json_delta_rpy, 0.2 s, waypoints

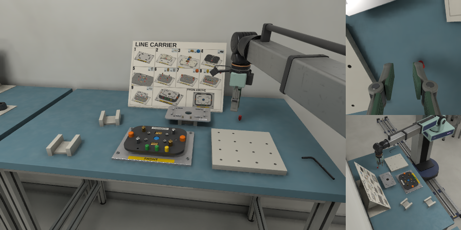R 256 -800 927, 0 0 -100, -26 -97 0, 27. Base. Camera 385 -22 1279, 12 -88 -46, -99 -14 0

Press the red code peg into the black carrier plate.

{"arm": {"position": {"x": -28.0, "y": -24.1, "z": -19.2}, "rotation": {"roll": -0.3, "pitch": 0.4, "yaw": -1.6}}, "base": {"forward": -0.2, "left": 0.0, "turn_left": 0.0}}
